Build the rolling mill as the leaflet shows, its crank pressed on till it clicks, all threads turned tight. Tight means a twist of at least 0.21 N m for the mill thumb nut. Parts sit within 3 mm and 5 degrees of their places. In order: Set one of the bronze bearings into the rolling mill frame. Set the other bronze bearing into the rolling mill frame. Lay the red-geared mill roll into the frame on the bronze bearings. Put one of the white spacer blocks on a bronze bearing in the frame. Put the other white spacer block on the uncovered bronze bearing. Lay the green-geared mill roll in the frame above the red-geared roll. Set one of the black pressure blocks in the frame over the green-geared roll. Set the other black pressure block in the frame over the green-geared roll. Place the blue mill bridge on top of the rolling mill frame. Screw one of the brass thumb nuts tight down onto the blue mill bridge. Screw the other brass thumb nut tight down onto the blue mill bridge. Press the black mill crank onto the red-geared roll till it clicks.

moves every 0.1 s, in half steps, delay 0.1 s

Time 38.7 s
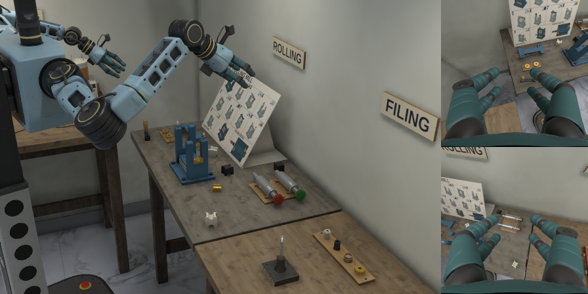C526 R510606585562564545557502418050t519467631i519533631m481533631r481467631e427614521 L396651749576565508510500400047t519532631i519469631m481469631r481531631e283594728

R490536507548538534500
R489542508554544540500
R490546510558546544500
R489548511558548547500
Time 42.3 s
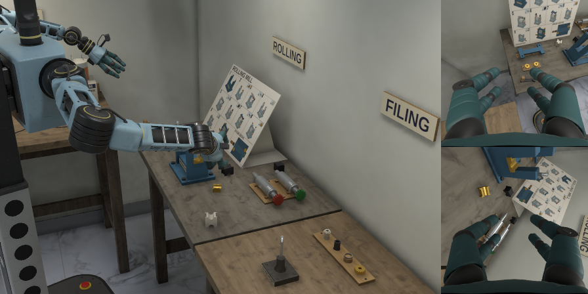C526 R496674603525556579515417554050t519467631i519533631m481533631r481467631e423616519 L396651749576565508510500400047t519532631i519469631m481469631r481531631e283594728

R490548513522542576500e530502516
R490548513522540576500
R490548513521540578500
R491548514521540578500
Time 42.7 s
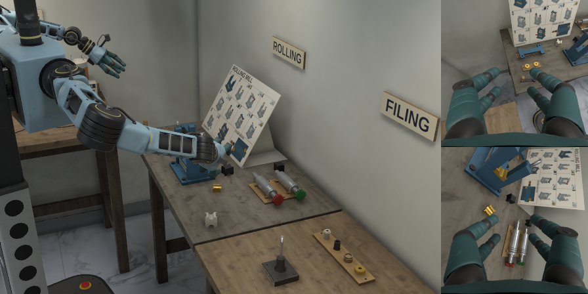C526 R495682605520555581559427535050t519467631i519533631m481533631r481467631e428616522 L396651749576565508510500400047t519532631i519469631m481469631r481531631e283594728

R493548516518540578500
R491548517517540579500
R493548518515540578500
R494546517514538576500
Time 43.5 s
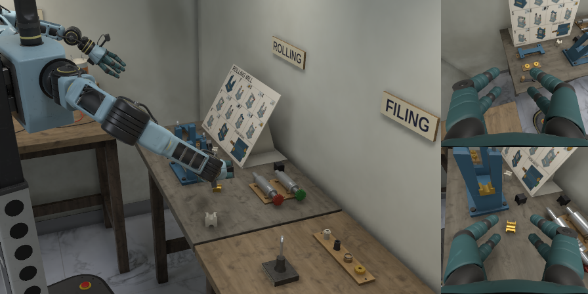C526 R493696611509553584600492494050t519467631i519533631m481533631r481467631e441616531 L396651749576565508510500400047t519532631i519469631m481469631r481531631e283594728

R500526517501510518500
hold
hold
hold
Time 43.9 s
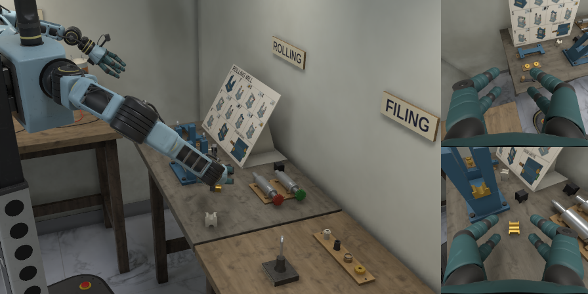C526 R494699613508553584600500490050t519467631i519533631m481533631r481467631e444617534 L396651749576565508510500400047t519532631i519469631m481469631r481531631e283594728

hold
hold
R497516511
R498532524
R498546533
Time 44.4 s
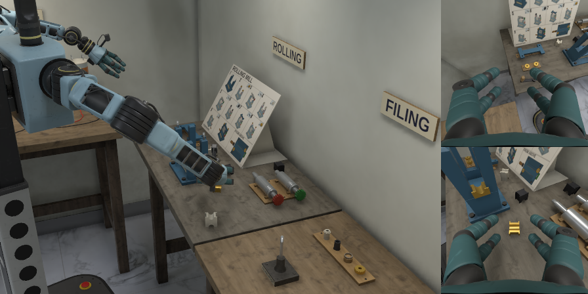C526 R493701614508553584600500490050t519467631i519533631m481533631r481467631e445618536 L396651749576565508510500400047t519532631i519469631m481469631r481531631e283594728

R501552535501500499500
R501548533
R500542528
R499528518500500500500
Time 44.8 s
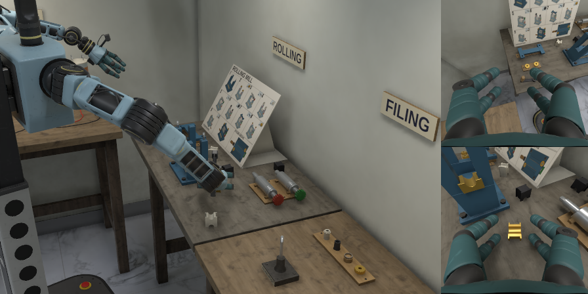C526 R494709619508553585600500490050t519467631i519533631m481533631r481467631e450622542 L396651749576565508510500400047t519532631i519469631m481469631r481531631e283594728

hold
hold
hold
hold
Rt500496500i500504500m500493500r500507500
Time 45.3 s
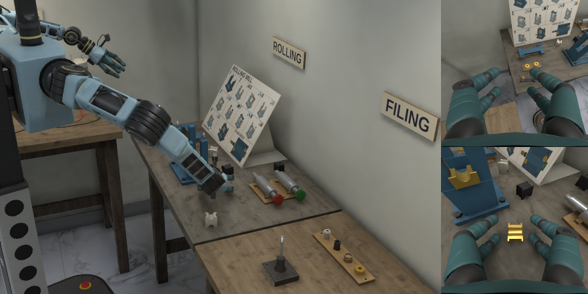C526 R494711621508553585600500490050t519467631i519533631m481533631r481467631e451623544 L396651749576565508510500400047t519532631i519469631m481469631r481531631e283594728

Rm500488502r500512502
Rm500478495r500522495
Rm500478494r500522494
Rm500479492r500521492
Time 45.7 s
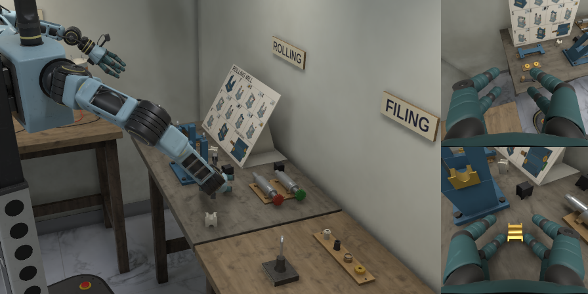C526 R494711621508553585600500490057t519463631i519536631m481519630r481481630e451623544 L396651749576565508510500400047t519532631i519469631m481469631r481531631e283594728

Rm500479491r500521491
R499498499
hold
hold
R500480500500496492500
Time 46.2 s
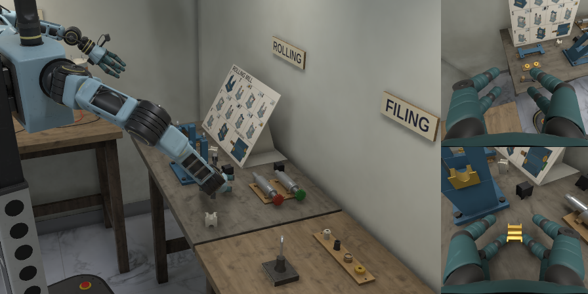C526 R494711621508553585600500490057t519463631i519536631m481519630r481481630e451623544 L396651749576565508510500400047t519532631i519469631m481469631r481531631e283594728

R501462499497492480500
R504452501495484458500
R506454500493476439500
R508456503490468425500
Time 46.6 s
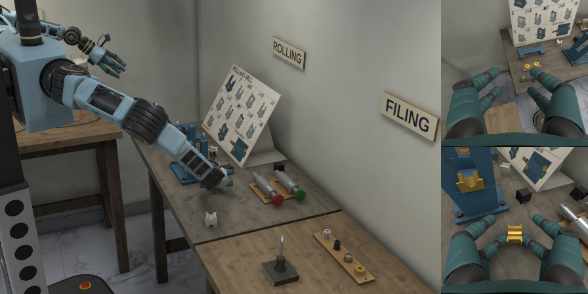C526 R495705621512553584598483497057t519463631i519536631m481519630r481481630e448621540 L396651749576565508510500400047t519532631i519469631m481469631r481531631e283594728

R508460503488466419500
R510460504485464416500
R508460503483464415500
R510460504482466416500
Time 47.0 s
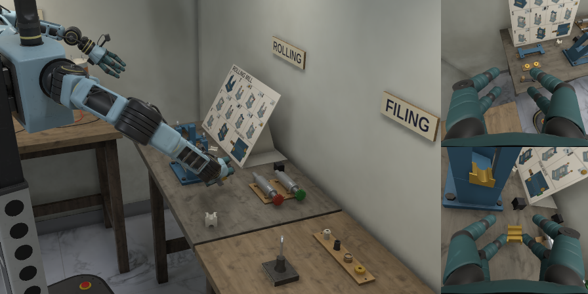C526 R497699621519553583580443517057t519463631i519536631m481519630r481481630e445619536 L396651749576565508510500400047t519532631i519469631m481469631r481531631e283594728

R507460504479466416500
R507460504478466418500
R507460507475466418500
R508460506473466419500
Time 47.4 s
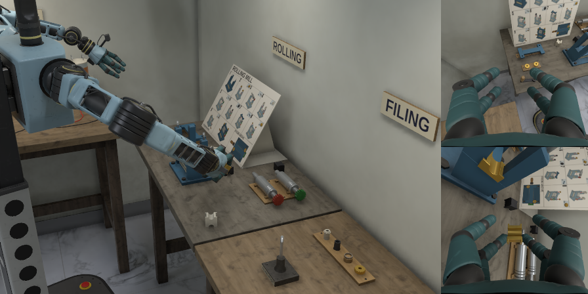C526 R498693622528552581544418537057t519463631i519536631m481519630r481481630e442618533 L396651749576565508510500400047t519532631i519469631m481469631r481531631e283594728

R507460507472466418500
R507460507468466419500
R507460507466466421500
R506460509465466422500
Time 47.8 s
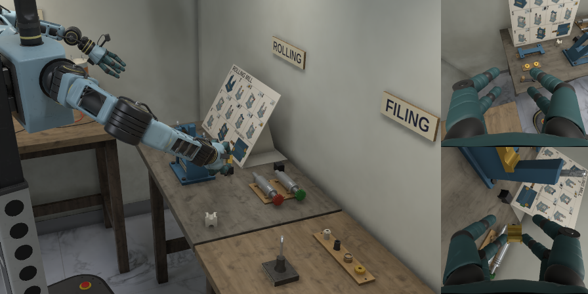C526 R500688623535551578498417555057t519463631i519536631m481519630r481481630e440617531 L396651749576565508510500400047t519532631i519469631m481469631r481531631e283594728

R506462509466468423500
R504468507472474438500
R503476506478482455500
R501482504483486469500e500496497
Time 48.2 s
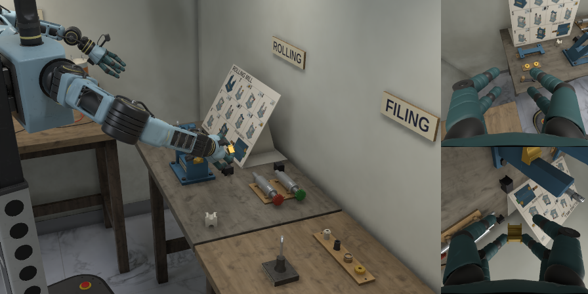C526 R501683625542550576462434565057t519463631i519536631m481519630r481481630e439616529 L396651749576565508510500400047t519532631i519469631m481469631r481531631e283594728

R500486503486490474500e501492501
R500486503486490477500e500496500
R500488503486490477500e500496500
R501484504485488473500e499498499
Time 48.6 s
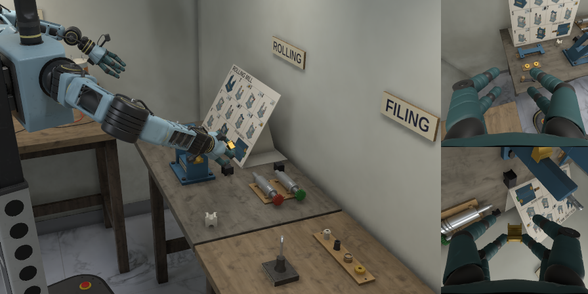C526 R501681625544550574450445567057t519463631i519536631m481519630r481481630e439615529 L396651749576565508510500400047t519532631i519469631m481469631r481531631e283593728

R501478507476482459500
R503470508465476445500
R503464511458472435500
R501462513454468431500
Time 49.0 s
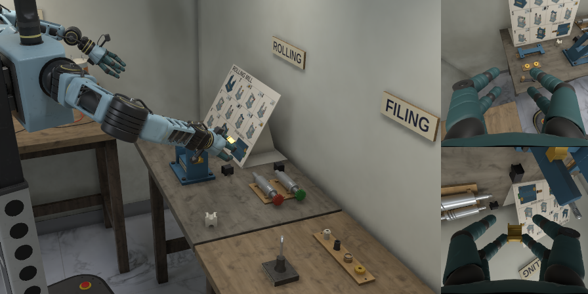C526 R502677626549550572432471567057t519463631i519536631m481519630r481481630e439614529 L396651749576565508510500400047t519532631i519469631m481469631r481531631e283593728

R501462516451468431500
R501462516449468429500
R500462517447468432500
R500462517444468432500
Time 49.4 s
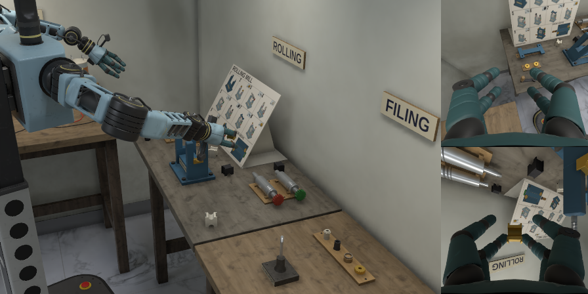C526 R503672629555549567418516555057t519463631i519536631m481519630r481481630e439614530 L396651749576565508510500400047t519532631i519469631m481469631r481531631e283593728

R499462518442468433500
R499462518442468433500
R497464520442470436500e518492516 Le503502500
R497464523441470438500
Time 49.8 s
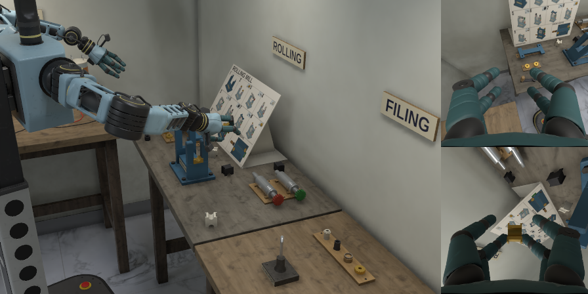C526 R503666632562549562424558530057t519463631i519536631m481519630r481481630e441614531 L396651749576565508510500400047t519532631i519469631m481469631r481531631e283593728

R496466524437470439500
R494468523435470440500
R493468524434470442500
R491468525434470445500e528484531 Le503502500
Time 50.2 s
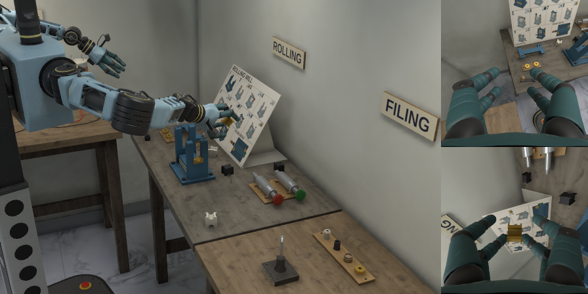C526 R503661635568548556446584494057t519463631i519536631m481519630r481481630e445612534 L396651749576565508510500400047t519532631i519469631m481469631r481531631e283593728

R490470527432470446500e530480535
R489472528431470447500e532476544
R487474530429470449500
R486474531428470450500
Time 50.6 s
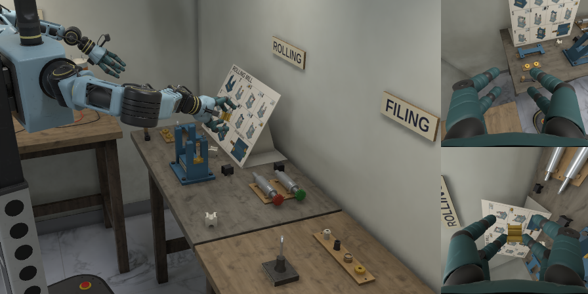C526 R501657640573547550475586455057t519463631i519536631m481519630r481481630e449609540 L396651749576565508510500400047t519532631i519469631m481469631r481531631e283593728

R484476530427470452500
R483478531425472453500e532478552
R480482531424472454500
R480484531424472457500
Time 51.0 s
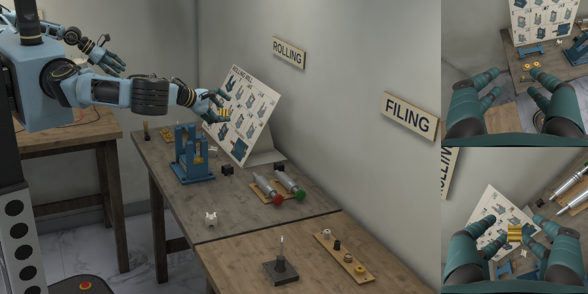C526 R499653645578546543504564423057t519463631i519536631m481519630r481481630e454605548 L396651749576565508510500400047t519532631i519469631m481469631r481531631e283593728

R479486532424472460500
R477488531424472463500
R477488531425472464500
R470492535432476469500
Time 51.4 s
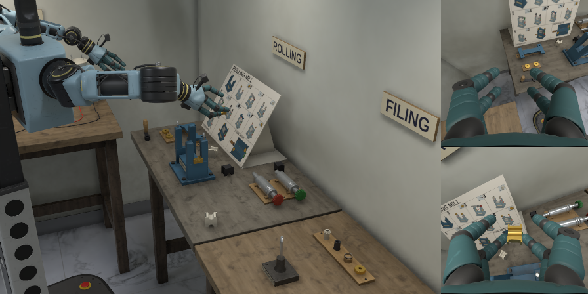C526 R496652650581546536527525407057t519463631i519536631m481519630r481481630e458600558 L396651749576565508510500400047t519532631i519469631m481469631r481531631e283593728

R449496556451482479500
R423504576470490487500e516474627
R399518586e509478646
R384534582e502494650
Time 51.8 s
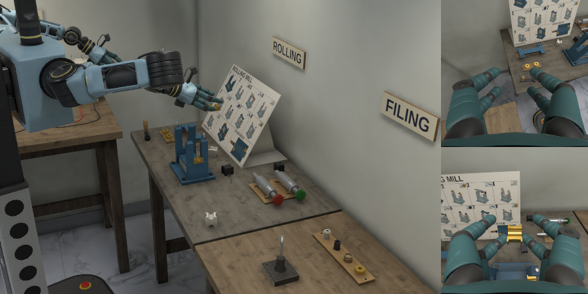C526 R487652660583545532535501406057t519463631i519536631m481519630r481481630e461596576 L396651749576565508510500400047t519532631i519469631m481469631r481531631e283593728

R374548563
R380556541
R402556521
R432550505
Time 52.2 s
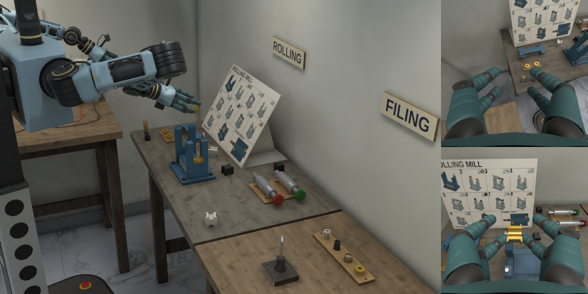C526 R468660669584545531535500406057t519463631i519536631m481519630r481481630e460599596 L396651749576565508510500400047t519532631i519469631m481469631r481531631e283593728

R462534498
hold
hold
hold
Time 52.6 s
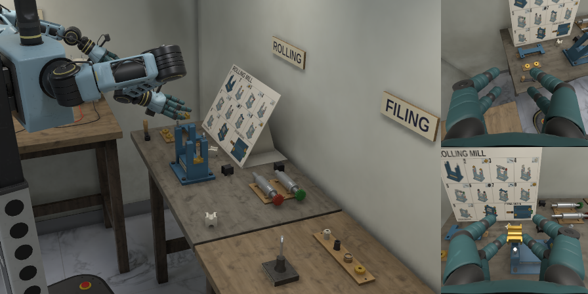C526 R464665669583545532535500406057t519463631i519536631m481519630r481481630e460602600 L396651749576565508510500400047t519532631i519469631m481469631r481531631e283593728

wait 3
R501498496
hold
hold
R500500494
hold
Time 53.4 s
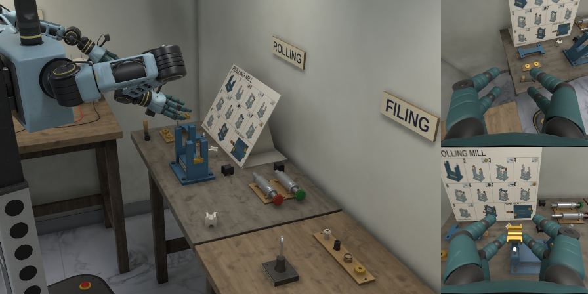C526 R464665669583545532535500407057t519463631i519536631m481519630r481481630e460602600 L396651749576565508510500400047t519532631i519469631m481469631r481531631e283593728

hold
hold
R500512497499498501500
R501526499497496506500
R501536499
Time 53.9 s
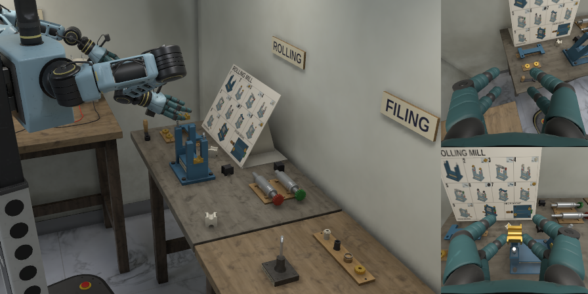C526 R464665668583546532536500407057t519463631i519536631m481519630r481481630e460602599 L396651749576565508510500400047t519532631i519469631m481469631r481531631e283593728

R500540497499496504500
R500536497
R500532497
R500534497
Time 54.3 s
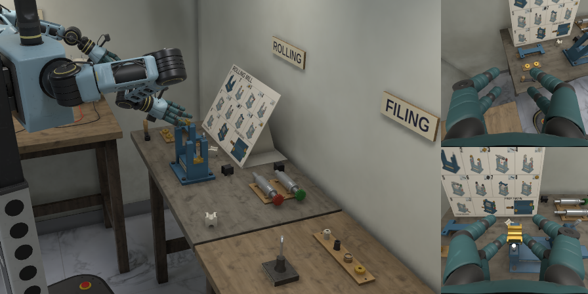C526 R464672669581548533538500407057t519463631i519536631m481519630r481481630e460605600 L396651749576565508510500400047t519532631i519469631m481469631r481531631e283593728

R499540496
R499550496
R499558496
R499564496
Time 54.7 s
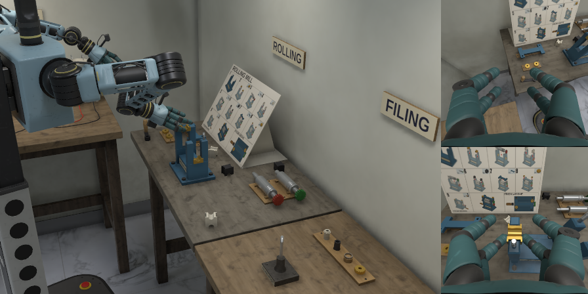C526 R464678669581548533538500407057t519463631i519536631m481519630r481481630e460609602 L396651749576565508510500400047t519532631i519469631m481469631r481531631e283593728

R499568496
R499562496
R499554496
R499536496
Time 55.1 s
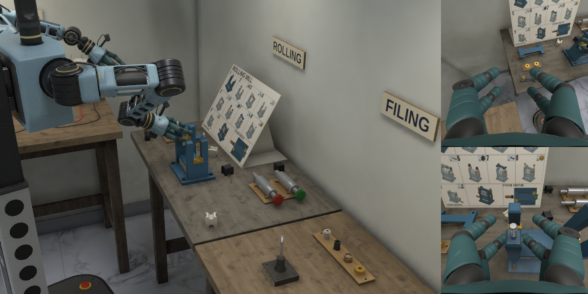C526 R464688669581548533538500407057t519463631i519536631m481519630r481481630e459616605 L396651749576565508510500400047t519532631i519469631m481469631r481531631e283593728

hold
hold
hold
hold
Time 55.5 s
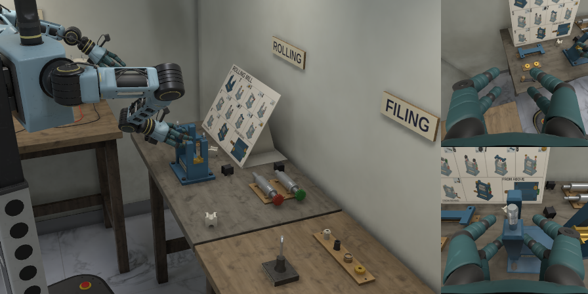C526 R464692669581548533538500407057t519463631i519536631m481519630r481481630e458617605 L396651749576565508510500400047t519532631i519469631m481469631r481531631e283593728

Rm500484494r500516494
Rm500495498r500505498
Rt500502500i500498500m500499500r500501500
Rt500505500i500495500r500501500
R500494497t500506500m500499500 L500496497500502500500
R499472499t500504500i500496500 L499484499500512500500
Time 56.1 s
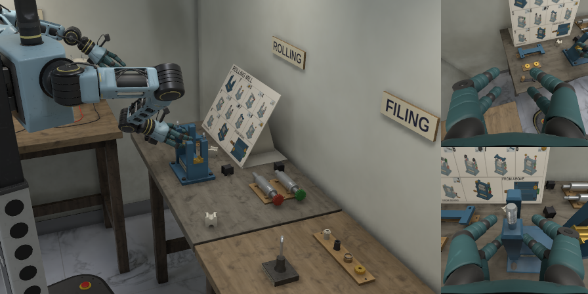C526 R464692668581548533538500407050t519467631i519533631m481520630r481479631e458617605 L396651749576565507510500400047t519532631i519469631m481469631r481531631e283593728

R499440499 L499468501500526500500
R500402497r500504499 L497450503500542500500
R501376496500502503500m500505500r500496500 L499436501500556500500
R514374489506512509500m500511501r500489501 L499428499499562499500
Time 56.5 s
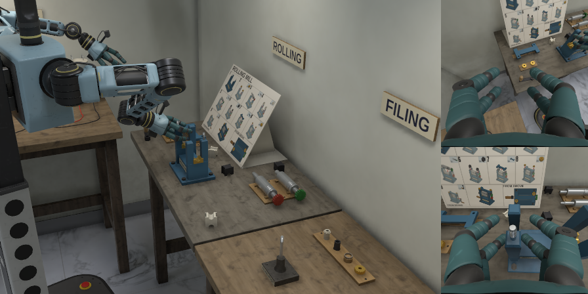C526 R464680668581548533538500407047t519469631i519532631m481519630r481481630e460610602 L396646750576565494492500400047t519532631i519469631m481469631r481531631e282598729

R530386479513526518500 L500428497500562497500
R558410459520540528500m500508501 L500438497500552497500
R587430440525552537500r500496500 L500450497500542497500
R608450424528558543500 L500466497
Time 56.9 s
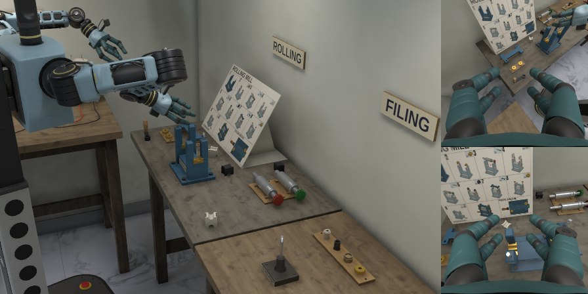C526 R471665664579556523521511403047t519469631i519532631m481529631r481471631e462602590 L395636750571564472463500407047t519532631i519469631m481469631r481531631e286604733

R618464414530560544500r500498500 L500482497500514500500
R621478411530562544500m500501500
R625488410531562543500
R625498410531562543500
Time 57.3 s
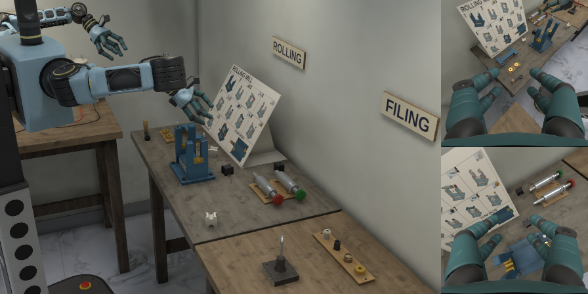C526 R490661650569572509484527405047t519469631i519532631m481530631r481469631e462602572 L396634749570564468458500409047t519532631i519469631m481469631r481531631e288606735

R625508410531562543500
R621516411528560543500
R613522416528556540500
R595524428524548533500e497508486
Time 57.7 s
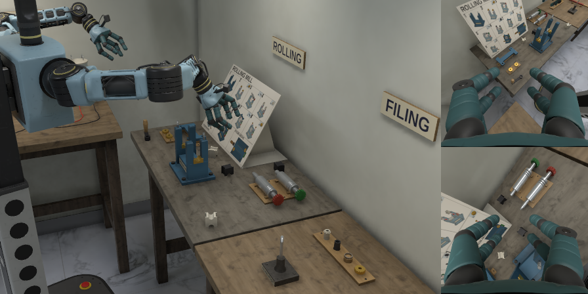C526 R509663637552586501448533421047t519469631i519532631m481531631r481469631e460605563 L396634750569564468458500409047t519532631i519469631m481469631r481531631e288606735

R572524445520538526500e500506497
R544516465513524516500e501506501
R521508482e501508501
Re500502500
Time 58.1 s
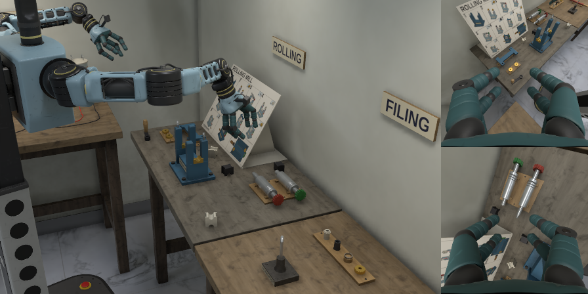C526 R518666630541591501432532434047t519469631i519532631m481531631r481469631e460606562 L396634749569564468458500409047t519532631i519469631m481469631r481531631e288606735

hold
hold
R499498499500500500500
hold
hold
